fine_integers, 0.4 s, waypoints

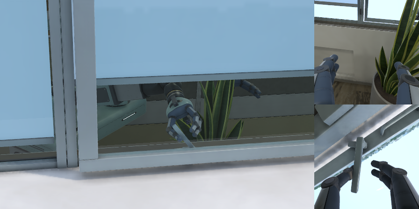R 703 -289 1067, 69 -66 -30, 70 52 48, 31, tips 0 -30 148, 12 18 146, -12 18 146. L 548 469 903, 74 -64 -23, -65 -76 3, 126, tips 0 75 145, 12 -74 147, -12 -74 147. Camera 1418 -1554 1808, -50 76 -41, 83 56 3
70339,-28900,106732,11282,14963,-1594,3073,0,-2977,14754,1151,1812,14638,-1152,1801,14635,54841,46946,90285,20434,-7262,15908,12610,0,7516,14543,1151,-7410,14652,-1152,-7410,14652

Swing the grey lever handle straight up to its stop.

72459,-26653,107565,8195,16354,-3765,1318,0,-1144,14256,1151,1850,14650,-1152,1839,14646,54864,47026,90224,20434,-7253,15904,12610,0,7516,14543,1152,-7410,14652,-1151,-7410,14652
